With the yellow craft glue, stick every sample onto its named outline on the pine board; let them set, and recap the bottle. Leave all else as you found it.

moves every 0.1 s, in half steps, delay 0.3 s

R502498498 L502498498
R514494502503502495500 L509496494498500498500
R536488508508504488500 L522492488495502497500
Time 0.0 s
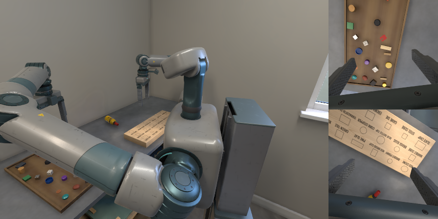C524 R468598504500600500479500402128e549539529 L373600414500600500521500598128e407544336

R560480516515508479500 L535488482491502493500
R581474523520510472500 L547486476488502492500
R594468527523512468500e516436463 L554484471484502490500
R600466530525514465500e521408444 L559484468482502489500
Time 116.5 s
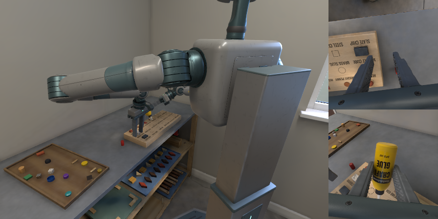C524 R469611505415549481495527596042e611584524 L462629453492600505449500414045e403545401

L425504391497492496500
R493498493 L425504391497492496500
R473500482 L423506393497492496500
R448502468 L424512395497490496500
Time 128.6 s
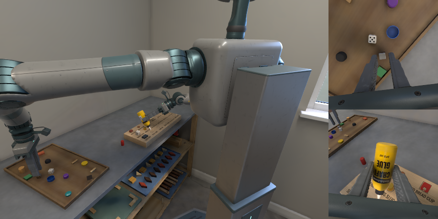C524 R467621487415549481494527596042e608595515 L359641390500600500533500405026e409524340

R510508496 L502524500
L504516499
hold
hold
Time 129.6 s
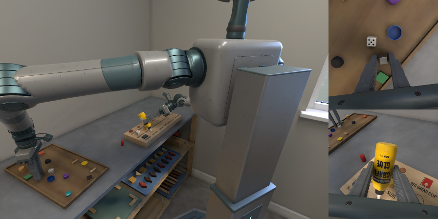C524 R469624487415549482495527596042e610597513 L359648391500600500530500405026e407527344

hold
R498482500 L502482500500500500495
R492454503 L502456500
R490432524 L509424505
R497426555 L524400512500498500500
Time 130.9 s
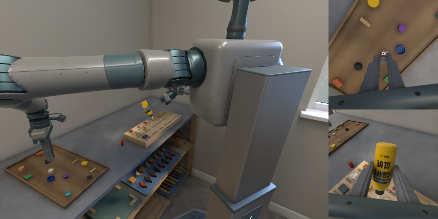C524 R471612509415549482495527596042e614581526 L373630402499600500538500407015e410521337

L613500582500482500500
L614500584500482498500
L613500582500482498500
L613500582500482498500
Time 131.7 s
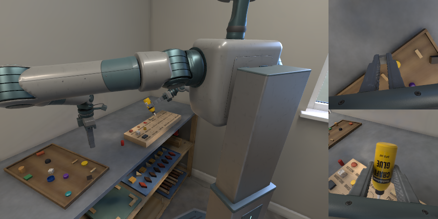C524 R474612521415550482495527596042e617576529 L410631429500600500556500417015e405530351

L613500582502482498500
L613500582500482498500
L613500582500482498500
L616500584500482500500
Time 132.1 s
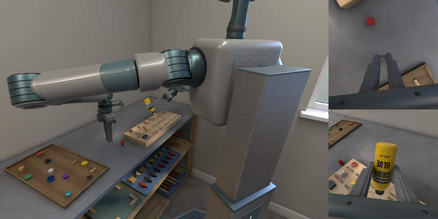C524 R474612521415549482495527596042e617576529 L428632443500600500564500423015e402537366

L616500584500482500500e517550639
L615500582500482500500
L613500582500484500500
L613500582502484500500
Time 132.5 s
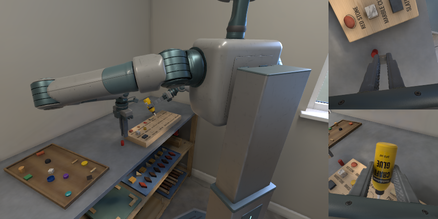C524 R474612521415550482495527596042e617576529 L447632456500600500572500430015e402546386

L609500579502484500500
L601500572502484500500
L587498560500486500500
L569498547500490500500
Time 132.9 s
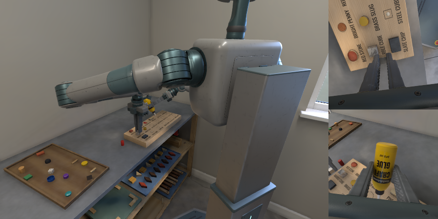C524 R474612521415550482495527596042e617576529 L465632470500600500578500438015e407554409

L546498531500492500500
L525498516
L511498506502498500500
hold
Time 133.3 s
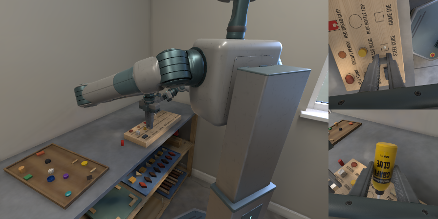C524 R474612521415549482495527596042e617576529 L480633481500600500583500444015e415560426

hold
hold
hold
hold
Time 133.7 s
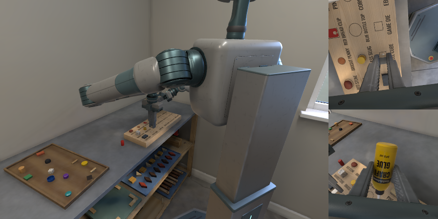C524 R474611521415549482495527596042e617576529 L483633483500600500584500446015e417561429

hold
L500500498
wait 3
L499516494
L497532492498500502500
L497538492
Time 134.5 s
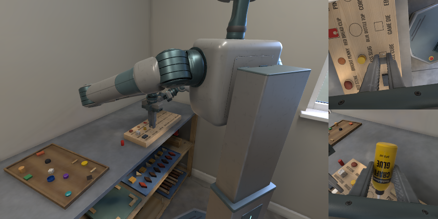C524 R474612521415549482495527596042e617576529 L483633483500600500584500446015e417561429

L499532494
L501526496
L502520498
L502512498
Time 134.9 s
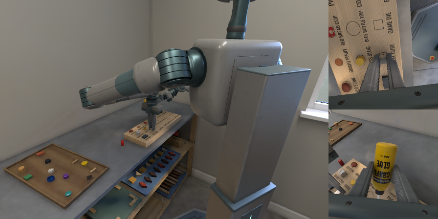C524 R474612521415549482495527596042e617576529 L482638482500600500584500446015e418563428

hold
L502502498
hold
hold
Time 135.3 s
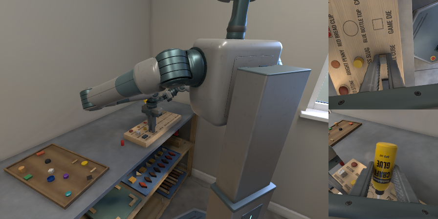C524 R474611521415549482495527596042e617576529 L482641482499600500584500446015e418565428

L502498500
hold
hold
hold
L502498498
hold
hold
hold
L502498498500500500524
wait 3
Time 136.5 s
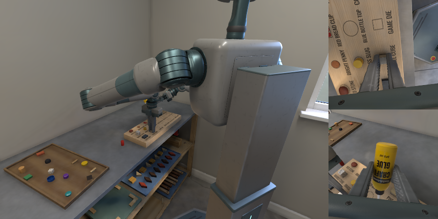C524 R474611521415549482495527596042e617576529 L482641482499600500584500446015e418565428

L502492500
L502470498
L495446495
L476430476
L452432453
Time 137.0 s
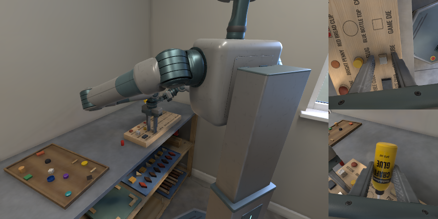C524 R474612521415549482495527596042e617576529 L482641482500600499584500446039e418565428

L428454431
L411476418
L402494409
L399500406500498500500
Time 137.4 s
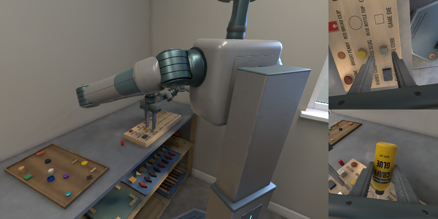C524 R474612522415549482495527596042e617576529 L479631479499600500584500446039e415560424

L399502406
L399502406
L401502407
L399500407
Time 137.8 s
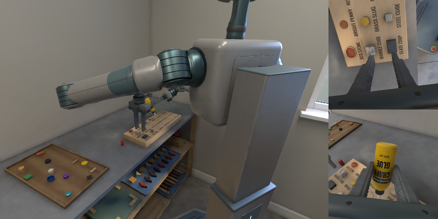C524 R474611521415549482495527596042e617576529 L463629466500600500584500446039e406553404

L399500407
L399500406
L399500406
L401502405
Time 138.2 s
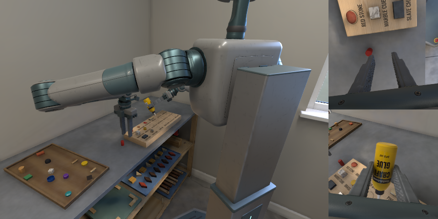C524 R474611521415549482495527596042e617576529 L446629451500600500585500447039e402545380

L399502407
L401500407500498500500
L399500407
L399500407
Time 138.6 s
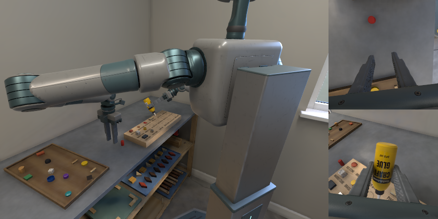C524 R474611521415549482495527596042e617576529 L429630436500600500585500447039e403535359

L399500407
L399500406
L399500406e524466449
R497498494 L399504406e521476456
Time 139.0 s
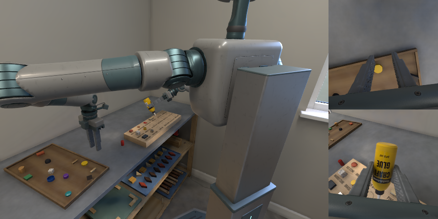C524 R474611521415549482495527596042e617576529 L412631421501600500585500447039e407526344

R478500477 L400510409
R457506459 L404522411
R444524445 L413534417
R450540442500500502500 L425540427
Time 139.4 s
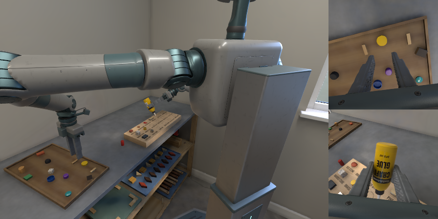C524 R474612521415550482495527596042e617576529 L395631406501600500585500447039e411519335

R472548454 L442538447
R493546473 L461530464
R506530489 L480516479
hold
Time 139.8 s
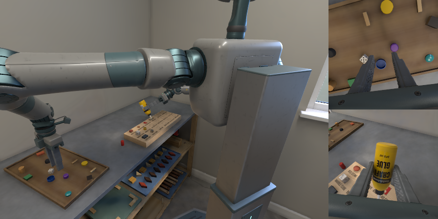C524 R466615514415550482495527596042e609580526 L379637392501600500585499447039e413518332

hold
hold
hold
hold
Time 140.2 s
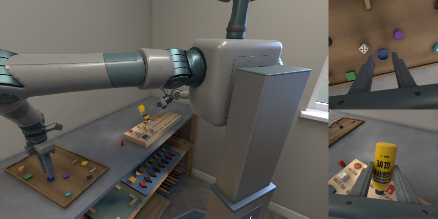C524 R465621511415549482495527596042e608585523 L374641388500600500585500447039e412519333

hold
hold
L506496501
hold
hold
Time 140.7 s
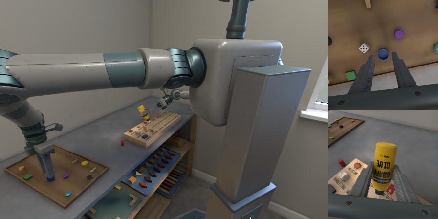C524 R464621510415549482495527596042e608585523 L374641387500600500585500447039e412519333

hold
R506502499 L502508500
R510504496 L502520500500498500500
R511508496 L502530500
R511508496 L502530498
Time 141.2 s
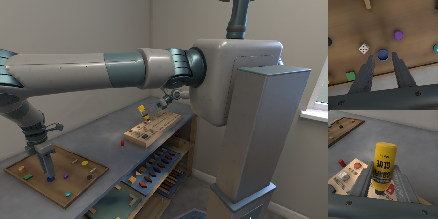C524 R465621511415549482495527596042e608585523 L374641388500600500585500447039e412519333

R511510496500498500500 L502528498
R511508496 L504524497
R510504496 L504516499
R508500499500500500500
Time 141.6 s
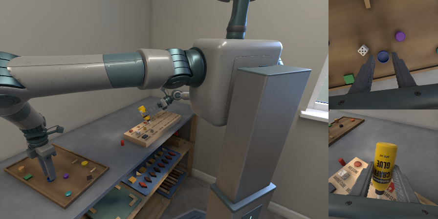C524 R466623510415549482495527596042e609585523 L374645388500600500586500448039e411521335

hold
hold
hold
L502496500500500500485
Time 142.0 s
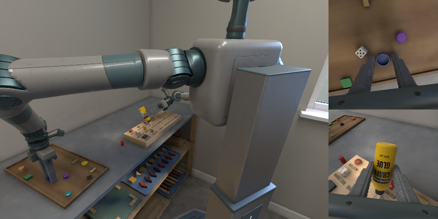C524 R467624510415549481494527596042e610585523 L374648388500600500586500448039e410522337

hold
hold
hold
R502496500 L502492500500500500495
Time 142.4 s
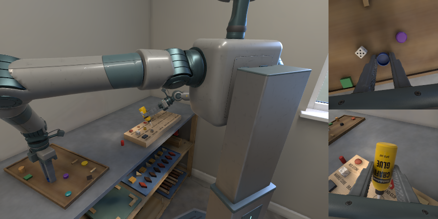C524 R467624510415549481495527596042e610585523 L374648388500600500586500448028e410522337

R496474501 L502468500
R493450507 L504438501
R498428525e492458528 L516408513
R514426546 L534398531
R536444571 L556416557
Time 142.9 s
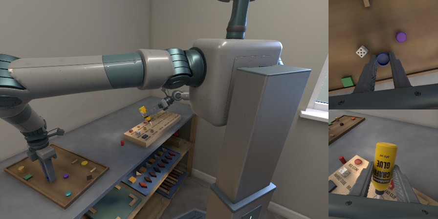C524 R466623510415549481495527596042e610585523 L374646388500600500586500448028e410522336

R555468586 L577448582
R562488591 L590476600
R559494585 L597492607
R548496567 L597500607
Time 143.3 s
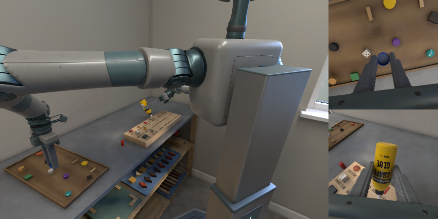C524 R469612518415549481495527596042e611578528 L380632394500600500586500448028e413516331

R537496549 L599502605
R523496527 L599502605
L599500605
L597500607
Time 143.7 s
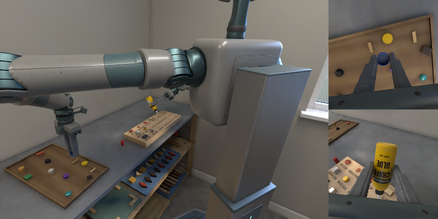C524 R478612532415549481494527596042e619574530 L395630411500600499586500448028e410520337

L598500609e472560598
L597502607e474556610
L599500607e479558613
L597500607e484558622
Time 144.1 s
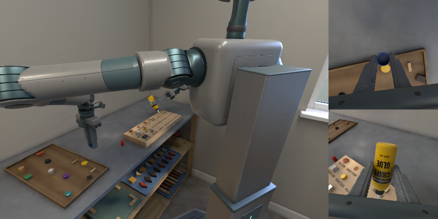C524 R480612534415549481495527596042e621574530 L411631428500600500586500448028e406529349

L599500607e491560627
L597500607e498558632
L599500607e505554637
L599500607e511550640
